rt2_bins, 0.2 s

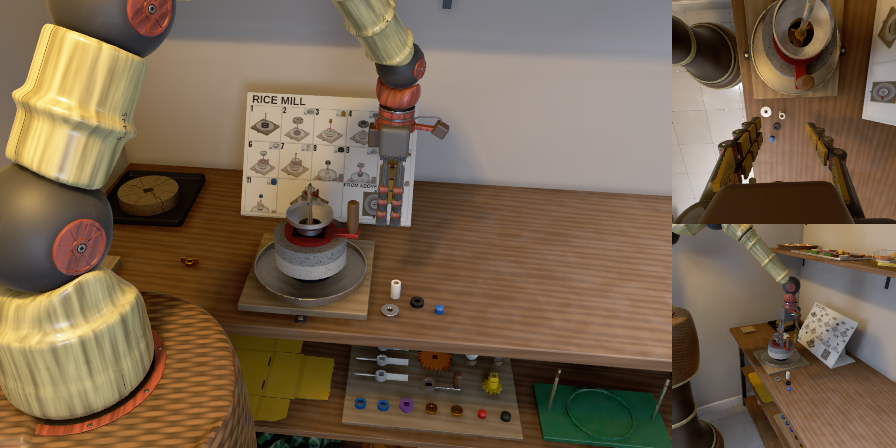R 520 -444 214, 0 1 -100, 98 -21 0, 72. Base. Camera -502 -225 840, 84 -10 -54, -11 -99 1

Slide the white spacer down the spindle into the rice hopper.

0 123 118 95 128 128 128 193 128 128 128
